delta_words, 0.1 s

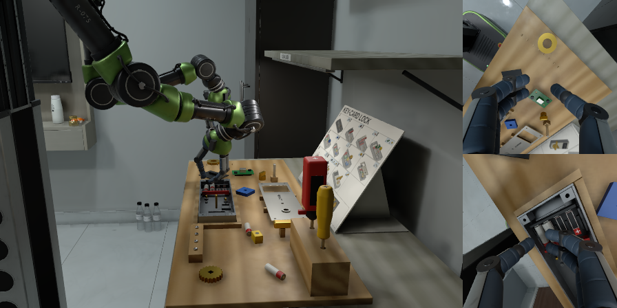R -72 393 1145, -26 96 10, 89 28 -36, 15, tips 0 -16 144, 12 16 146, -12 15 146. L -45 299 1415, -1 100 0, 79 1 62, 31, tips 0 25 146, 12 -23 147, -12 -23 147. Base. Camera 465, 0 27 96, 100 0 0

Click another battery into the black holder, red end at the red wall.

R left 1 tipaway 0 close 2t500500501i500499500m500501500 L right 0 open 1t500500500i500500500m500500500 B500500500
